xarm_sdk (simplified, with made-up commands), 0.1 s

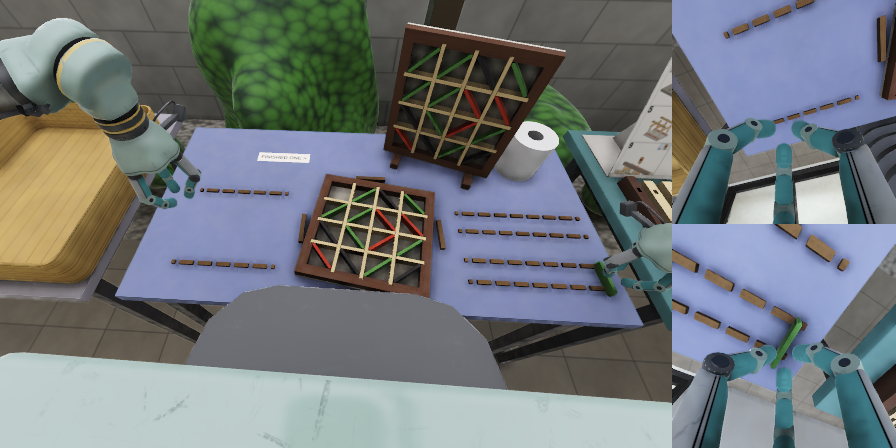R 368 -562 48, 0 0 -100, 0 -100 0, 21, tips 0 -18 146, 16 10 147, -16 10 147. L 414 326 176, 0 0 -100, 21 -98 0, 21, tips 0 18 147, 17 -9 147, -16 -9 147. Base. Camera 94 3 600, 54 4 -84, 7 -100 0
right.set_servo_cartesian([367.8, -562.1, 48.3, -179.8, 0.1, -0.2])
right.set_gripper_position(126)
right.move_thumb(0.0, -17.9, 146.1)
right.move_index(16.2, 9.6, 146.9)
right.move_middle(-16.3, 9.6, 147.1)
left.set_servo_cartesian([413.8, 325.7, 176.4, 179.9, 0.2, 12.0])
left.set_gripper_position(125)
left.move_thumb(0.0, 18.1, 147.0)
left.move_index(16.7, -9.2, 147.2)
left.move_middle(-15.8, -9.1, 146.5)
base.move(0.0, 0.0, 0.0)

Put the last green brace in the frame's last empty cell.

right.set_servo_cartesian([366.4, -567.0, 47.1, -179.8, 0.1, 0.4])
right.set_gripper_position(125)
right.move_index(16.5, 8.7, 146.8)
right.move_middle(-15.9, 9.5, 147.0)
left.set_servo_cartesian([413.8, 326.0, 176.3, 179.9, 0.2, 12.1])
left.set_gripper_position(123)
left.move_index(16.3, -9.1, 147.0)
left.move_middle(-16.1, -9.1, 146.6)
